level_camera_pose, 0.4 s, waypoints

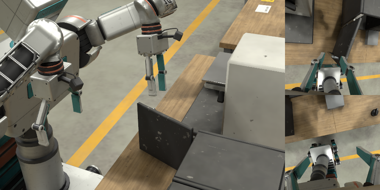R -241 621 815, 0 100 0, -42 0 -91, 144. L 24 656 1059, 7 95 -30, -54 -21 -81, 53. Camera 1742, -2 54 84, 100 4 0
R440655454500600500458500409144 L506664515507595470446479419053

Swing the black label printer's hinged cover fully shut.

L512677504510587452439468428000
